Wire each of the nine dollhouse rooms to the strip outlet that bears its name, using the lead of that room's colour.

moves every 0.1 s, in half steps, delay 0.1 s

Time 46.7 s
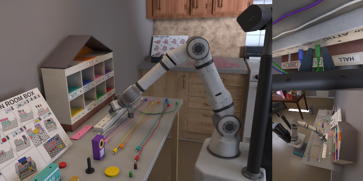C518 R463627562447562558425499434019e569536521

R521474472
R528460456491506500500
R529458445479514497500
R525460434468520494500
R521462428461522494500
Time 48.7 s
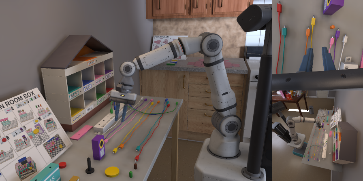C518 R479611491480594474403484518019e580532515

R508552458459524493500
R505548478465520495500
R501538492475514498500
R500520500486508498500
hold
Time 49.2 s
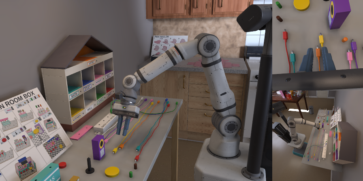C518 R480623482477583449408499539019e577533516

hold
hold
R501522498502494501500
R501542498502490501500
R499550497
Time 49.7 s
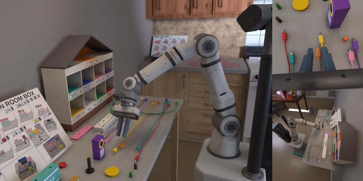C518 R480625482477582448408500539019e576534516

R500542500
R502530501
R502520501
R500510500
R500506500
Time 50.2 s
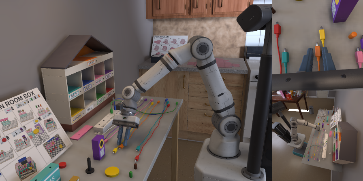C518 R480635482479582447407500537019e571536516

hold
hold
R500502500500500500481
hold
hold
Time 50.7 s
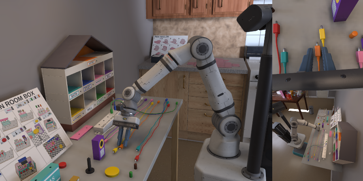C518 R480635482478582447407499537015e570536516

hold
hold
hold
R501480498
R500458500501498498500
R498436510511494500500
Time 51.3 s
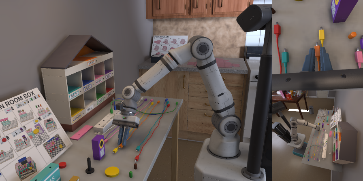C518 R480631482479582447407499536011e572535516

R497428523523488503500
R494432539536480507500
R491446555544476509500
R486466570549474508500
R485480579549474508500
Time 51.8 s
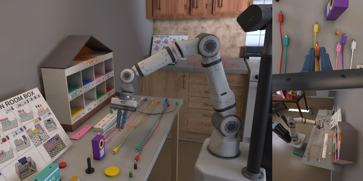C518 R478616493481594473403485517011e578533516

R483492582549474508500
R485498583549474508500
R485502583549474508500
R485502583551474509500
R486502581551474507500
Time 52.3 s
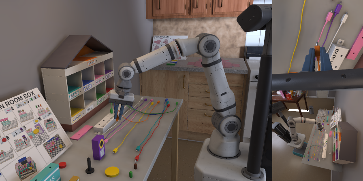C518 R475615513476597506403477489011e578533516

R486500581549474508500
R483504582549474508500
R479506582549474508500
R473508580551474509500
R469510576549474508500
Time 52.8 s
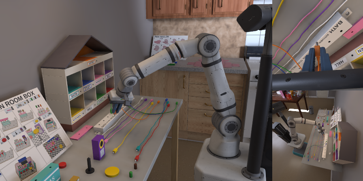C518 R469616536462582543412483455011e577533516

R466514568549474508500
R465518559547474508500
R470516543539478506500
R476512529529484504500
R487508514516492503500
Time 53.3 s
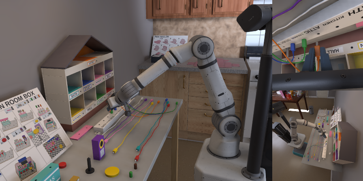C518 R461618549448561560423498436011e572535517

hold
hold
hold
R495510498496500498500
R490520498493500495500
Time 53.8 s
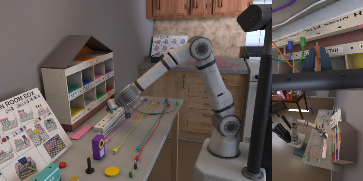C518 R460619550446558562425500434011e570536517

R492522499493500495500
R498518499
R503518499
R500522500
R500522500
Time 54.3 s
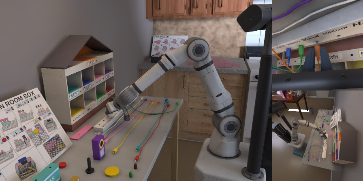C518 R459625550448561560425500434011e567537517

R500522500
R503522499
R500522500
R500516500
hold
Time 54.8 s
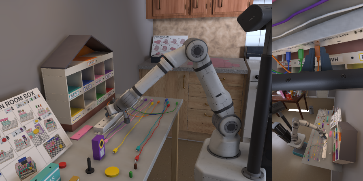C518 R458627550447559560425499434011e565538517

hold
R500508500
R500500500
R500498500
hold
hold
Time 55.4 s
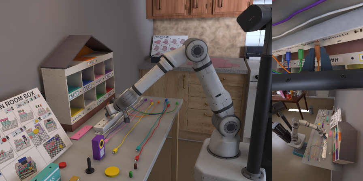C518 R458627550448561560425500434011e565538517

hold
hold
R503496499
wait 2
R500498500500500500510
R500498500500500500508
hold
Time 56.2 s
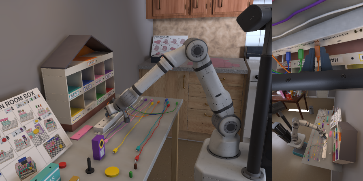C518 R458627550448561560425500434012e566538517

hold
hold
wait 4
R500502500
hold
hold
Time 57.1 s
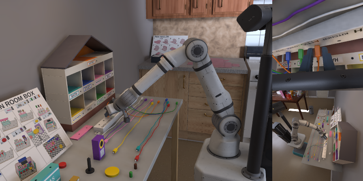C518 R458627550448561560425500434019e565538517

hold
R513486486
R525470467498500499500
R533456445487506499500
R531454431474516495500
R524454421461524494500
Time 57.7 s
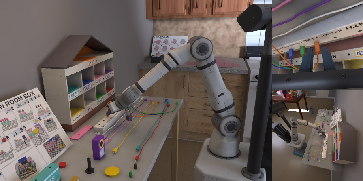C518 R463621544449563558424498435019e571535515

R518456414451528492500
R514460410447530492500
R513466407445530491500
R511472406445530491500
R510478404445532491500
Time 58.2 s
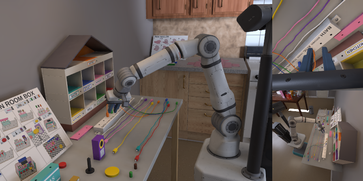C518 R468611522465586537410481460019e576533513

R511488402445532491500
R513496403445532491500
R512506405445530491500
R512514405445530491500
R511524406445532491500
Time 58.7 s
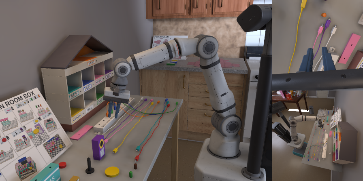C518 R471608497477597499403477497019e574534512

R511532411445532491500
R509546425444532493500
R507558444447530492500
R505554469455526493500
R500544489468520494500
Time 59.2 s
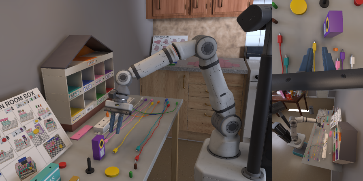C518 R474619475478587456406494534019e572535513

R500524500482510496500
hold
hold
hold
R503520499
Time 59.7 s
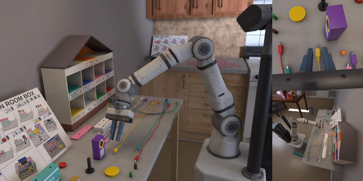C518 R474624474477582447408500540019e571536514

R503540499499498502500
R501548498
R500542500
R500530500
R502520501
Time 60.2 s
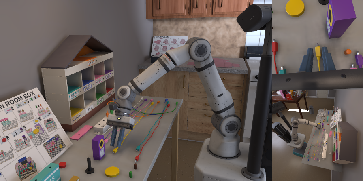C518 R474632474477582447408500539019e567537513

R502510501
R500504500
hold
R500500500500500500481
hold
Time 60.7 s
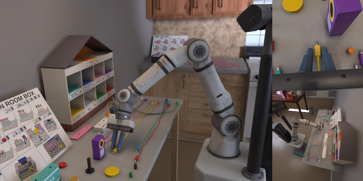C518 R474635474477582447408500539019e566538513

hold
hold
hold
hold
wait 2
R500480500
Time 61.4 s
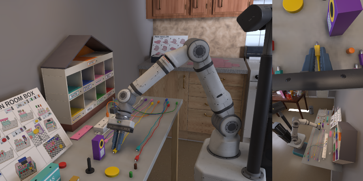C518 R474635474477582447408500539011e566538513

R499460502503498499500
R499438508513494501500
R496432518524486504500
R494434534537480505500
R491446551545476507500
